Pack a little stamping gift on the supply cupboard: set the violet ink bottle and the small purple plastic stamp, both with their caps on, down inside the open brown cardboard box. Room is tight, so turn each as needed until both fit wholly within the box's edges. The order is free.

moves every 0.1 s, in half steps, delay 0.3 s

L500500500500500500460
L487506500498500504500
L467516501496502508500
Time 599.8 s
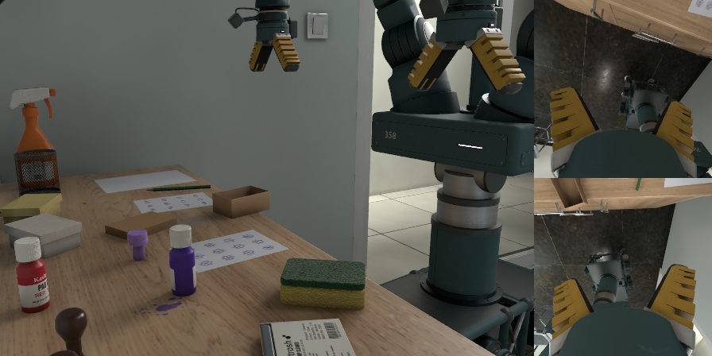C513 R502503519500600500443500582087e549406571 L563509411500600500443500582087e623413447

L439528500494504515500
L413538501491504520500
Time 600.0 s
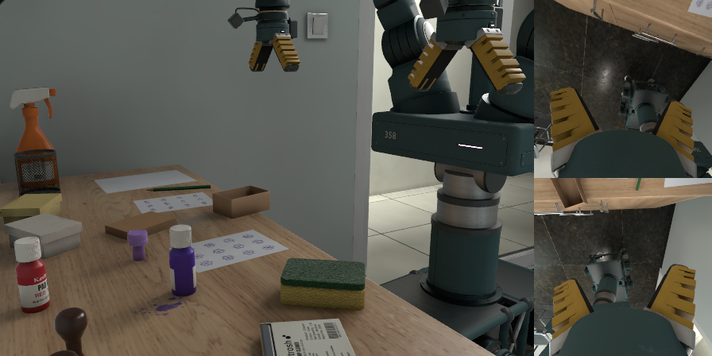C513 R502503519500600500443500582087e549406571 L563509411500600500443500582087e623413447

L396544502489504524500
L392544502489504524500
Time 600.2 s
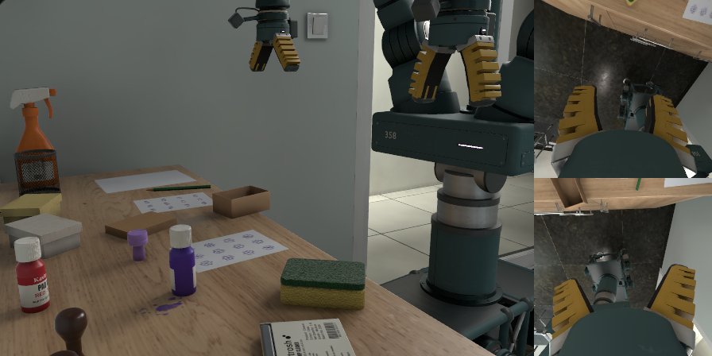C513 R502503519500600500443500582087e549406571 L560511411497600499444499583062e622414447

L390544504489506524500
L390542501489504524500
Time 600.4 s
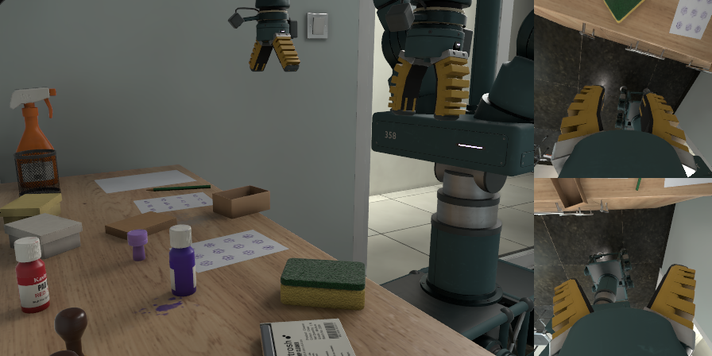C513 R502503519500600500443500582087e549406571 L549516411489599495445498584048e617416445

L388540501487504526500
L390540501487504526500
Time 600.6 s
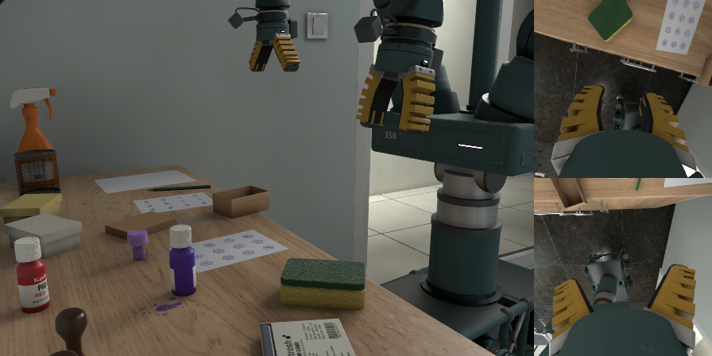C513 R502503519500600500443500582087e549406571 L538520412480598492447496585048e610420444

L387540503487506526500
L390538501489506524500
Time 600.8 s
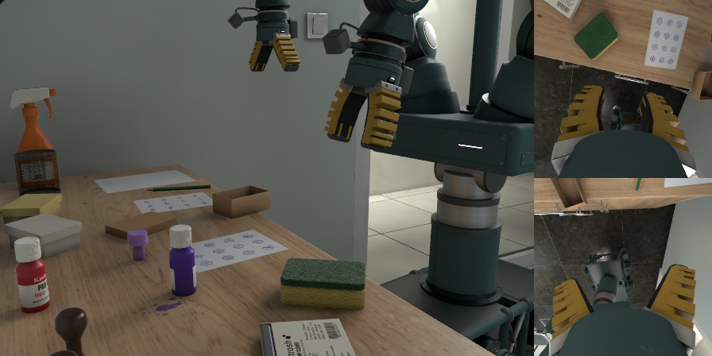C513 R502503519500600500443500582087e549406571 L527524412472595489449495586048e603424443

L390536501489504524500
L390536501487504526500
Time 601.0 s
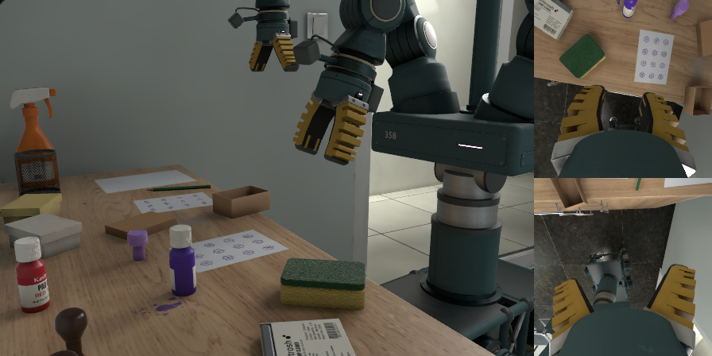C513 R502503519500600500443500582087e549406571 L515529412464592485451494587048e596429443

L389536502487504526500
L388538501487504526500
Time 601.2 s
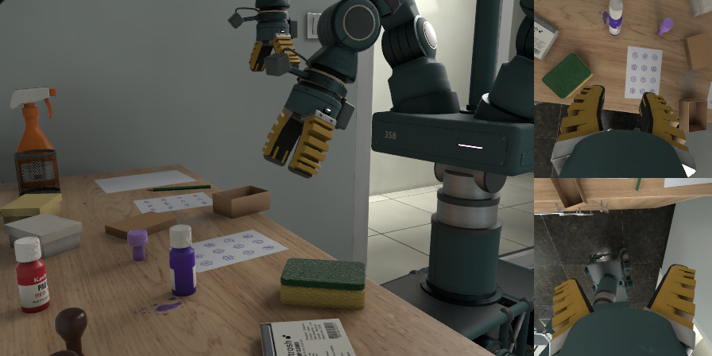C513 R502503519500600500443500582087e549406571 L504532412456588483453494588048e589434444

L388536501490504526500
L388536501490506526500
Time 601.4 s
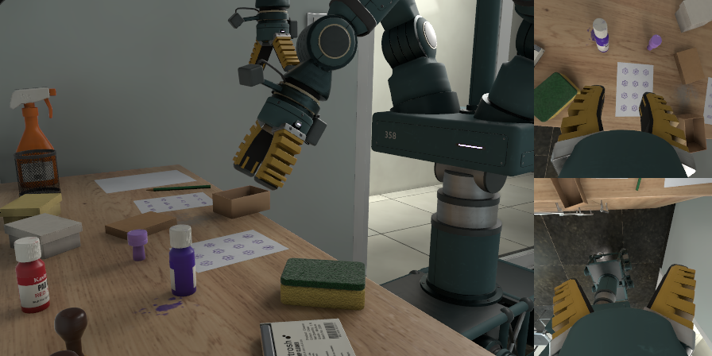C513 R502503519500600500443500582087e549406571 L493536413449583480455493589048e582441445

L398534500487506526500
L413530501487504526500
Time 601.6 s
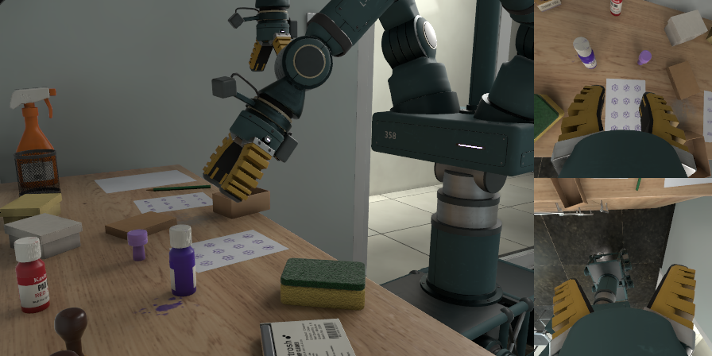C513 R502503519500600500443500582087e549406571 L485539413443579478456493590048e575448447

L432524501489504524500
L452516500492502519500
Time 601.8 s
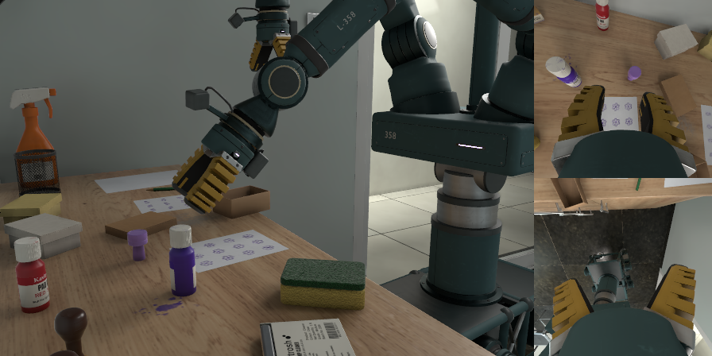C513 R502503519500600500443500582087e549406571 L470544413435572477459492591048e569458448

L472510500494502512500
hold
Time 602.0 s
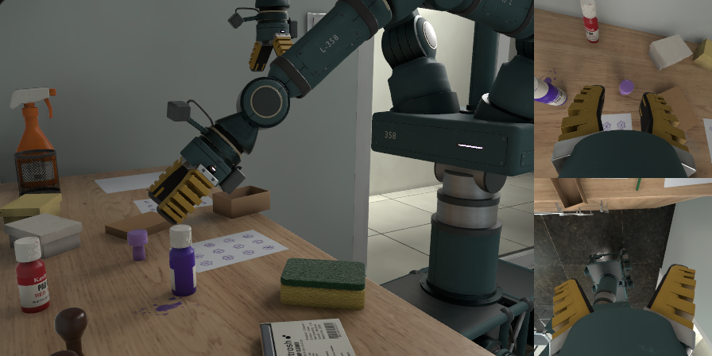C513 R502503519500600500443500582087e549406571 L462547413428565475461493592048e564467450

hold
L502500499498500501500
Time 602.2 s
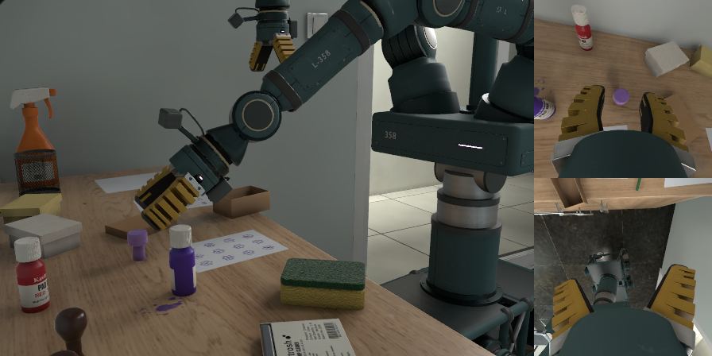C513 R502503519500600500443500582087e549406571 L458548413424560474462492592048e562473452

hold
hold
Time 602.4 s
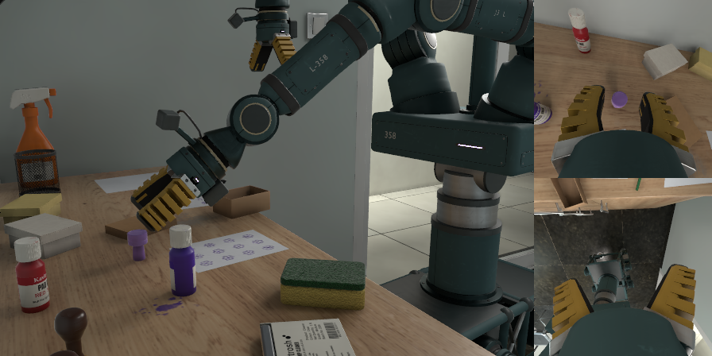C513 R502503519500600500443500582087e549406571 L457548414424559474463493593048e561475452

L497500500500500500491
L488508494
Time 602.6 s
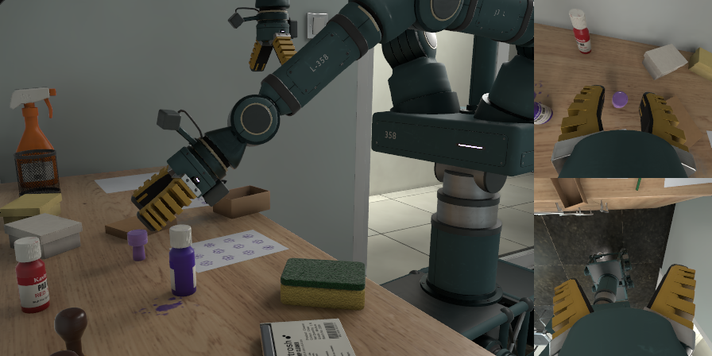C513 R502503519500600500443500582087e549406571 L457548413423559474463493593048e561475452

L478518492
L478526492
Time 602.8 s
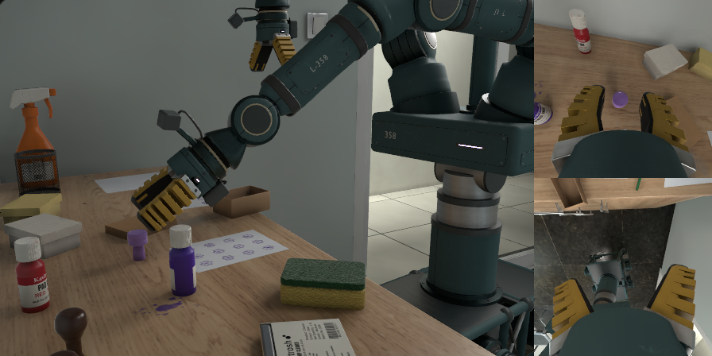C513 R502503519500600500443500582087e549406571 L457548413423558474463493593048e561475453

L484524493
L492518493
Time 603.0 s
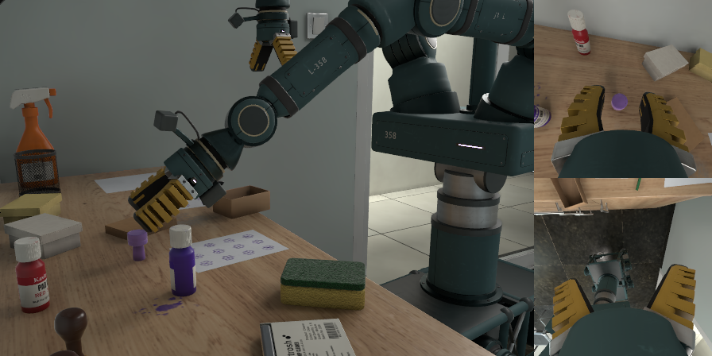C513 R502503519500600500443500582087e549406571 L455549413423559474463493593048e561477452

L496512495
L499506498
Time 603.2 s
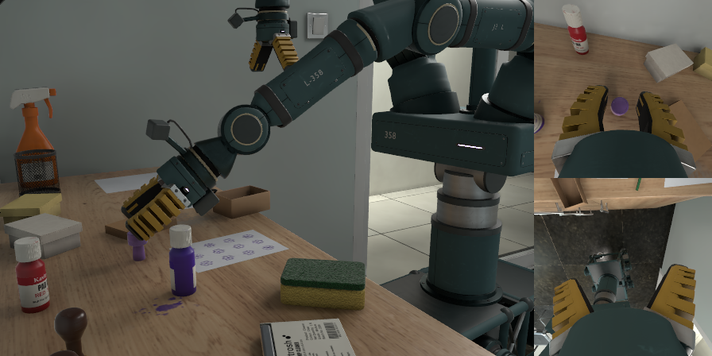C513 R502503519500600500443500582087e549406571 L453552412423559474463493593041e561483452

hold
L500500500
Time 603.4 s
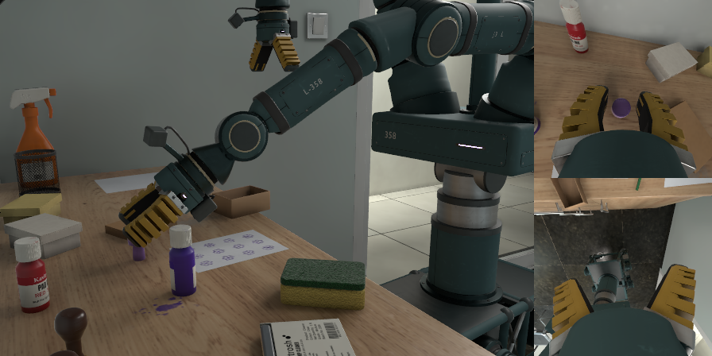C513 R502503519500600500443500582087e549406571 L452554411423559474463493593041e561487451

L500500500500500500478
hold
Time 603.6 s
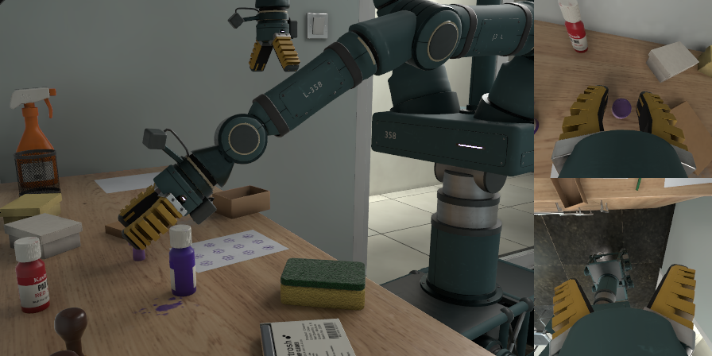C513 R502503519500600500443500582087e549406571 L452554411423559474463493593041e561489451

hold
hold
hold
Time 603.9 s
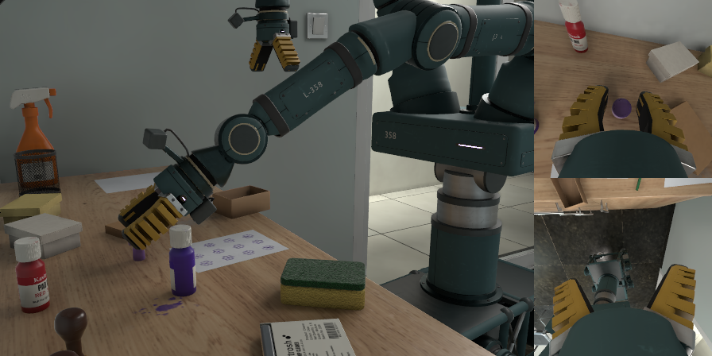C513 R502503519500600500443500582087e549406571 L452554411423559474463493593041e561489451

hold
hold
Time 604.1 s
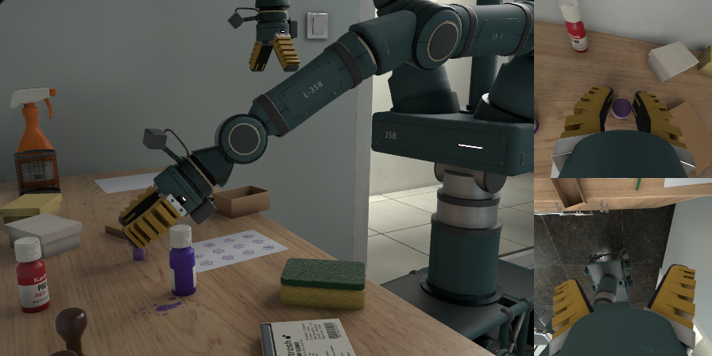C513 R502503519500600500443500582087e549406571 L452554411423558474463493593026e561489451

L500502500500500500493
L500502500500500500504
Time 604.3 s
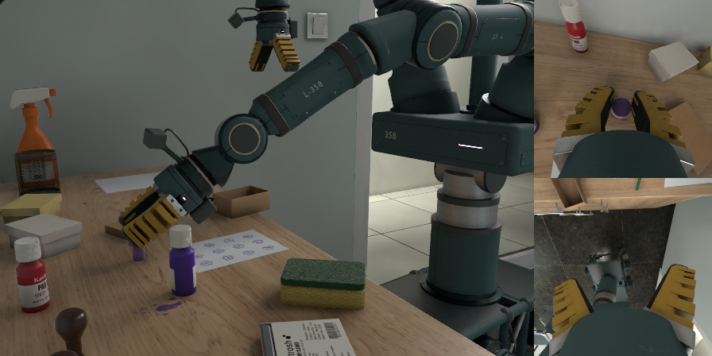C513 R502503519500600500443500582087e549406571 L452554411423558474463493593026e561488451

hold
hold
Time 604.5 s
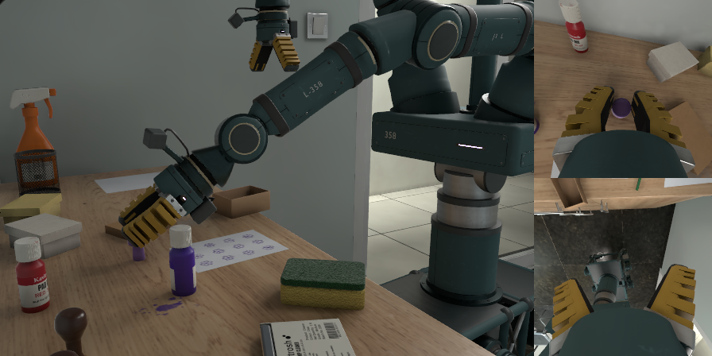C513 R502503519500600500443500582087e549406571 L452554411423558474463493593026e561488451

hold
L500502500500500500504
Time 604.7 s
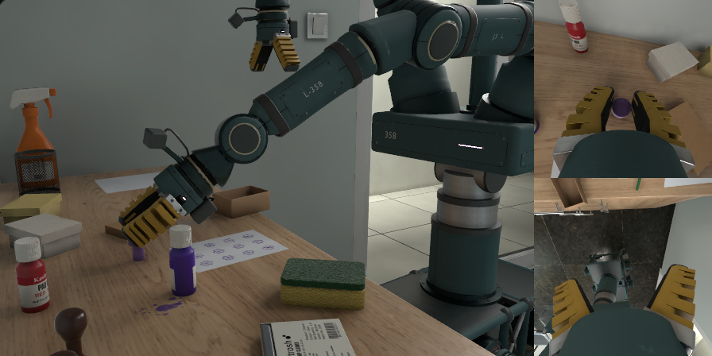C513 R502503519500600500443500582087e549406571 L452554411423558474463493593025e561488451

hold
hold
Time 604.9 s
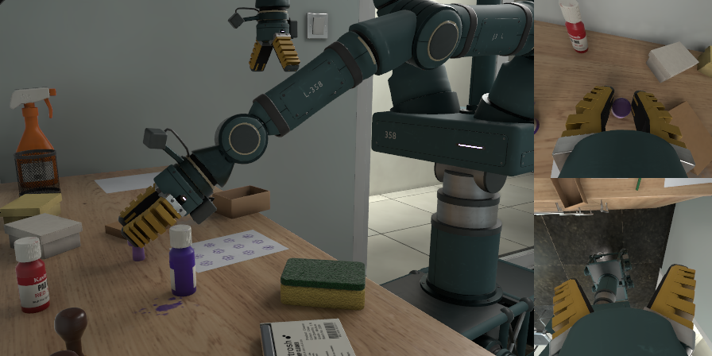C513 R502503519500600500443500582087e549406571 L452554411423558474463493593025e561488451

L502486506
L507472512
L516452526500504500500
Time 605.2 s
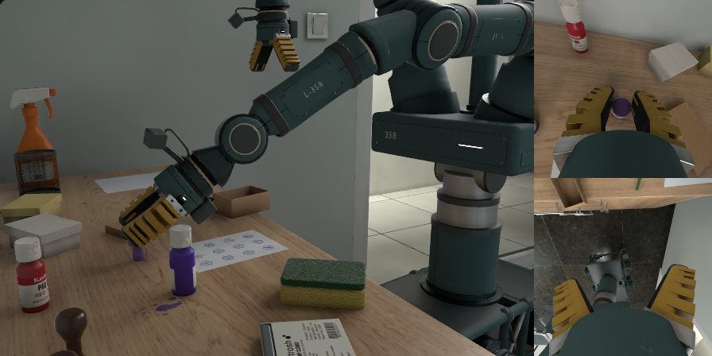C513 R502503519500600500443500582087e549406571 L452554411423558474463493593025e561488451

L528446541502510499500
L539446561500516500500
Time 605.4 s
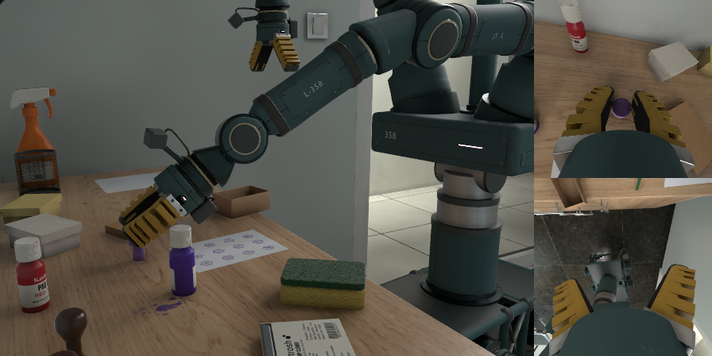C513 R502503519500600500443500582087e549406571 L453554412423558474463493593025e561487451

L544456577500520500500
L549464589500520500500
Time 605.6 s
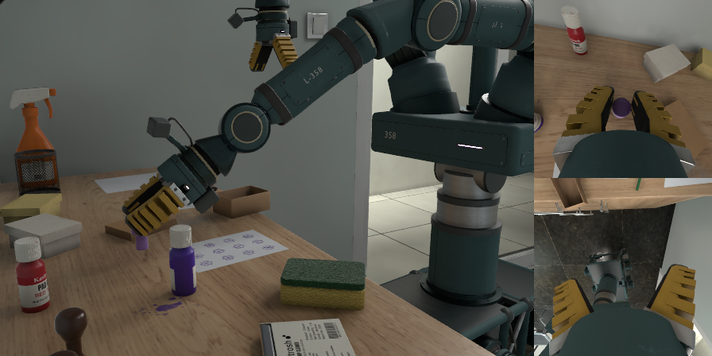C513 R502503519500600500443500582087e549406571 L453551413423558474463493593025e561479452

L550474591502520499500
L551484595502522499500e517432527
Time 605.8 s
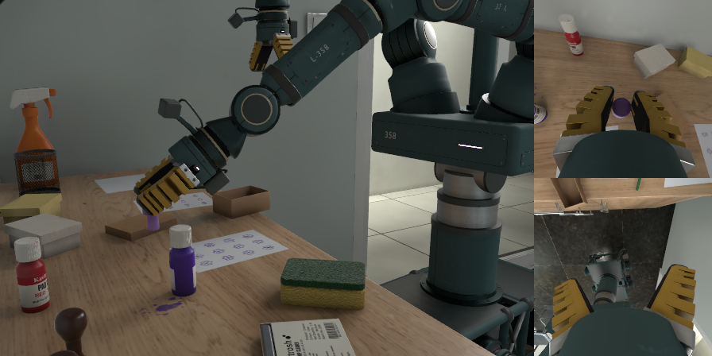C513 R502503519500600500443500582087e549406571 L458544419422558478468493595025e562468453

L550492594500522500500e514444530
L549498596500522500500
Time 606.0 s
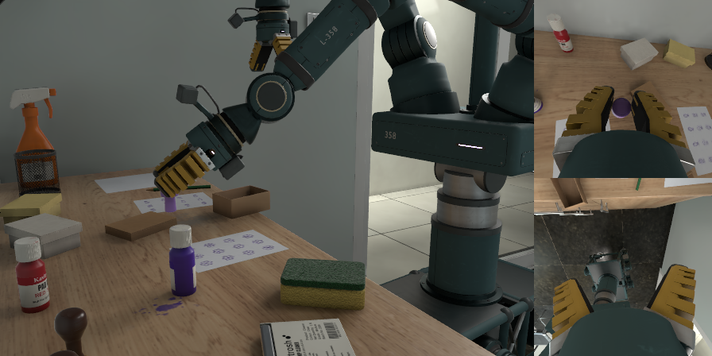C513 R502503519500600500443500582087e549406571 L463540428420558484475493597025e564458455

L549500596500522500500
L548506595500522500500
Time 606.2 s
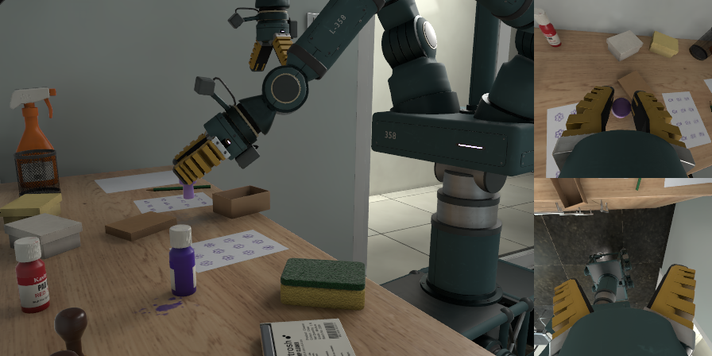C513 R502503519500600500443500582087e549406571 L468538437420558489482493598025e566451458

L547512593500522500500
L542514584502522499500
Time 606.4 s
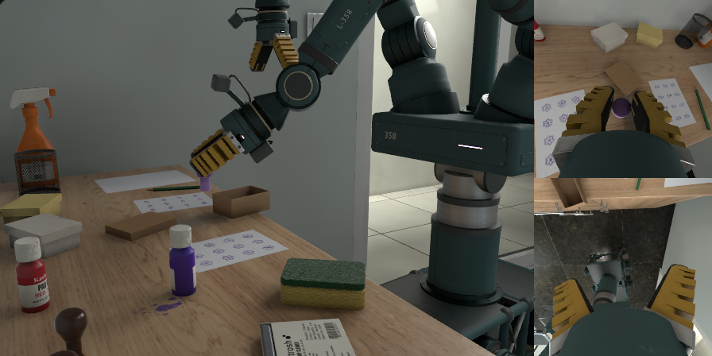C513 R502503519500600500443500582087e549406571 L474538447419558495489493599025e568445461

L535514566500520497500
L527514550500518500500
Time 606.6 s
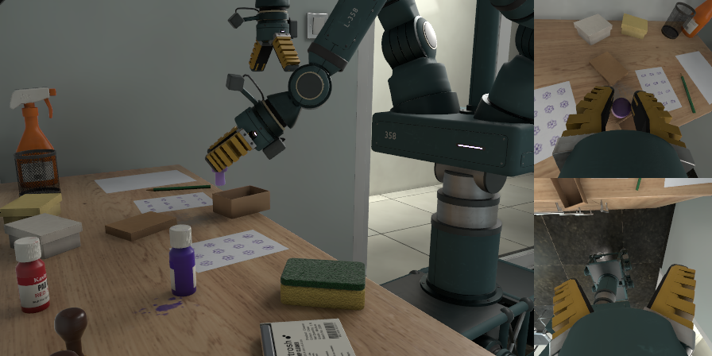C513 R502503519500600500443500582087e549406571 L479538456419558501497493600025e569442464

L518510535500514500500
L508506517500508500500
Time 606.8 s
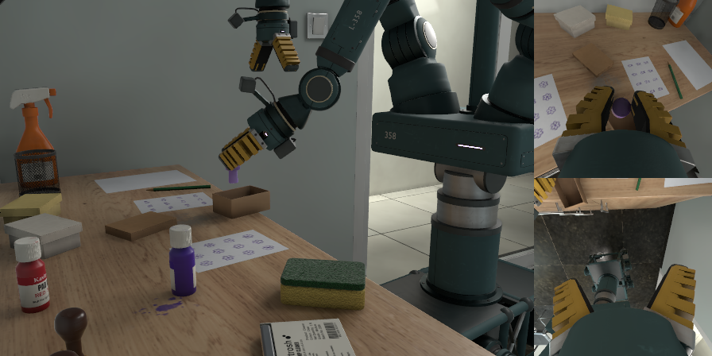C513 R502503519500600500443500582087e549406571 L483539465419558507504493600025e569440466

hold
L500500500
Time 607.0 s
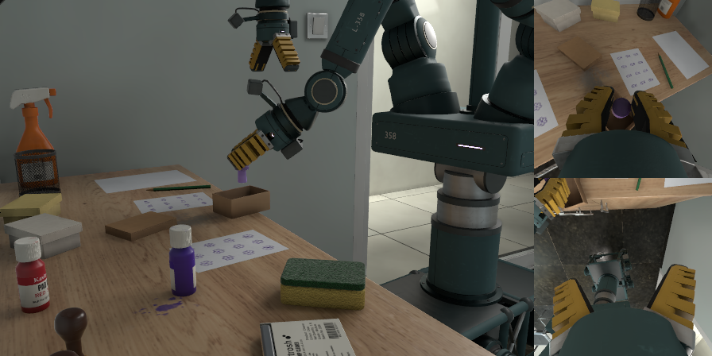C513 R502503519500600500443500582087e549406571 L487541471420559513511493599025e569439466

hold
L500502500
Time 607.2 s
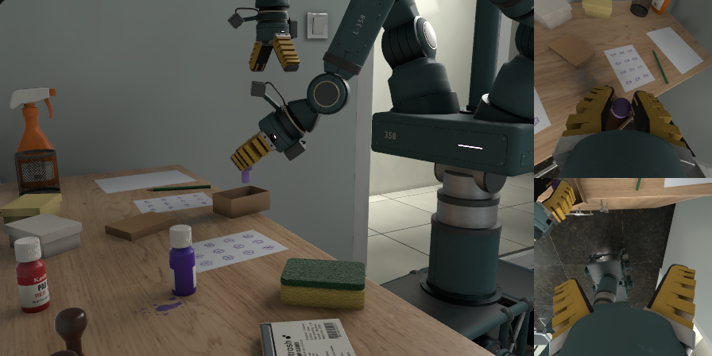C513 R502503519500600500443500582087e549406571 L488541473421559515513493599025e569440466

L500514500
L500526500
L500538500
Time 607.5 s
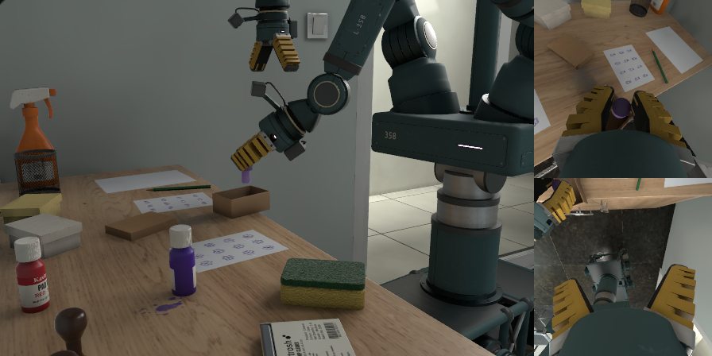C513 R502503519500600500443500582087e549406571 L488541473421559515514493599025e569440466

L502542499e479528506
L502536499
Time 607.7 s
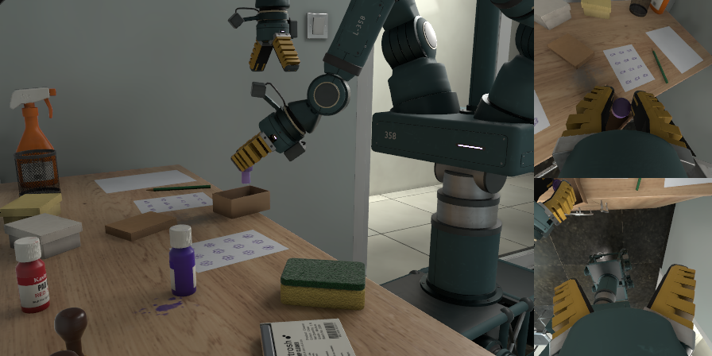C513 R502503519500600500443500582087e549406571 L488542473421559515514493599025e569440466

L501526502
L500518500
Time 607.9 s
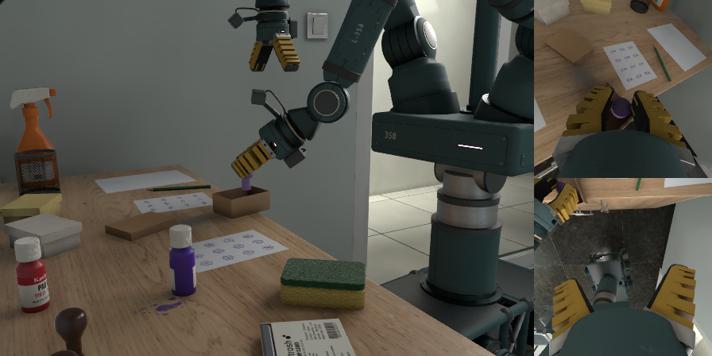C513 R502503519500600500443500582087e549406571 L488545473420559515514493599025e567443466

L500510500500500500510
L500504500500500500509
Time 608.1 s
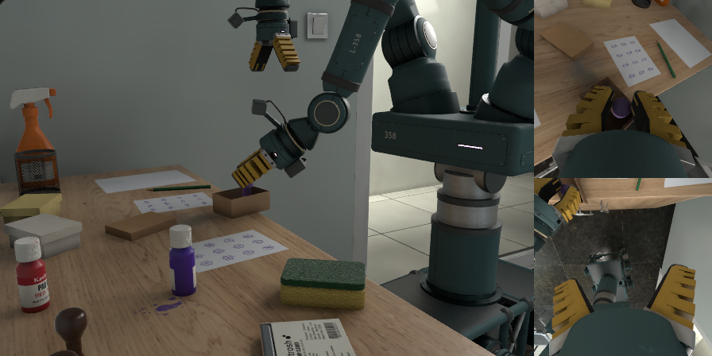C513 R502503519500600500443500582087e549406571 L488550473420559515514493599025e565446466

L500502500
hold
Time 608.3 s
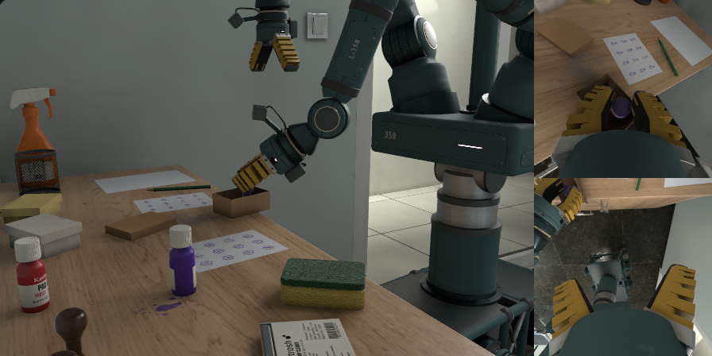C513 R502503519500600500443500582087e549406571 L488552473420559515514493599025e564448467

hold
hold
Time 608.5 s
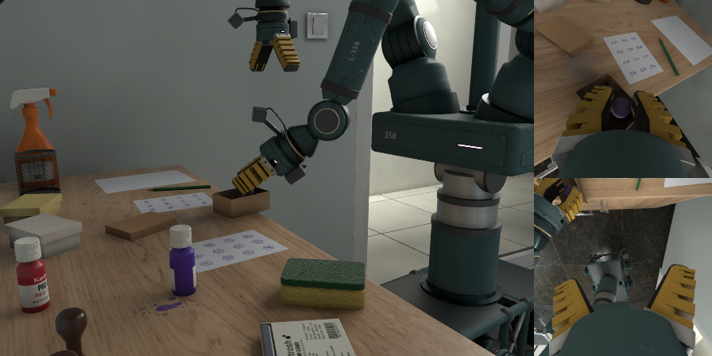C513 R502503519500600500443500582087e549406571 L488553473420559515514493599026e564448466

hold
hold
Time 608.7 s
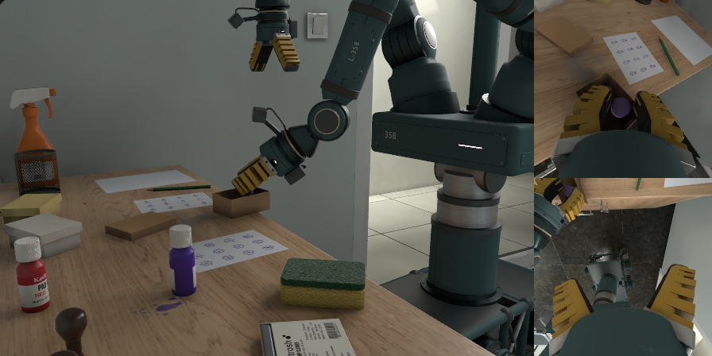C513 R502503519500600500443500582087e549406571 L488553473420559515514493599033e564448466

L500484500
L500464497500500500513
L498444481500496497500
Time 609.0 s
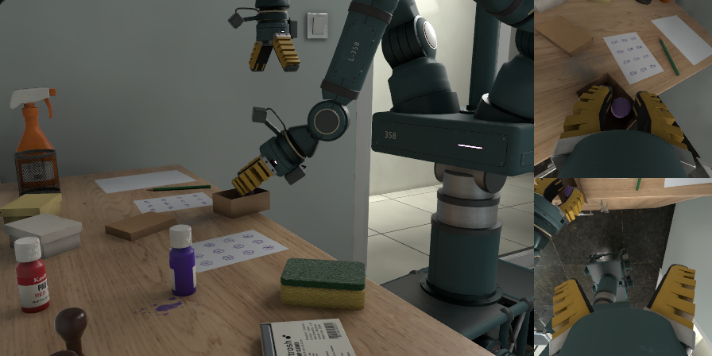C513 R502503519500600500443500582087e549406571 L488553473420559515514493599032e564448466

L496440460499492496500
L492446429499490493500
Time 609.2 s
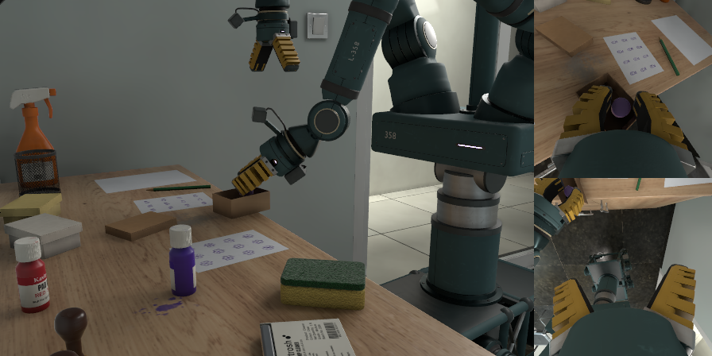C513 R502503519500600500443500582087e549406571 L488553473420559515514493599032e564447466

L490464405498488491500
L489478388498486491500
